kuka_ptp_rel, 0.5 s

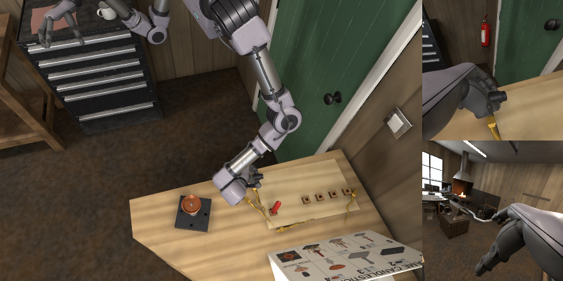R joints 16 5 135 38 -89 11, 503 -147 487, 22 52 -83, 88 26 40, 96, tips 15 -12 123, 26 105 124, 5 106 125, -16 106 122, -40 102 103. L joints -26 31 80 58 -101 -103, 1 430 44, -59 15 -79, 25 97 0, 20, tips 14 -30 123, 22 -65 125, 5 -66 125, -11 -40 60, -27 -38 54. Torso joints 710. Base. Camera 354 775 1100, -21 -48 -85, -91 42 -1

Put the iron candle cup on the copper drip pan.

L: PTP_REL {A1 -2.05, A2 1.75, A3 3.81, A4 2.33, A5 -0.30, A6 2.27}
L: GRIP(5.8)
L: SET_thumb({thumb_x -1.2, thumb_y 11.2, thumb_z 8.6})
L: SET_index({index_x 0.9, index_y -5.7, index_z 3.1})
L: SET_middle({middle_x 0.0, middle_y -6.1, middle_z 3.3})
L: SET_ring({ring_x -0.1, ring_y -1.4, ring_z -3.8})
L: SET_little({little_x -0.1, little_y -1.1, little_z -2.6})
